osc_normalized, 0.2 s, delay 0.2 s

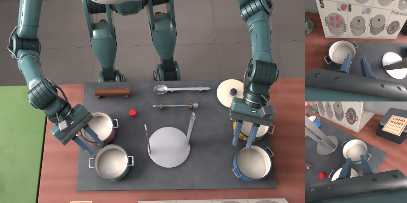R 580 -163 91, 56 46 -69, 63 -78 0, 28. L 638 259 97, 68 -29 -68, -39 -92 0, 28. Base. Camera 841 1 1004, -38 3 -93, 15 99 -3

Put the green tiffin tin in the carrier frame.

[-0.024, 0.106, 0.007, 0.000, 0.000, 0.000, 0.50, 0.000, 0.000, 0.000, 0.000, 0.000, 0.000, 0.48, 0.000, 0.000, 0.000]
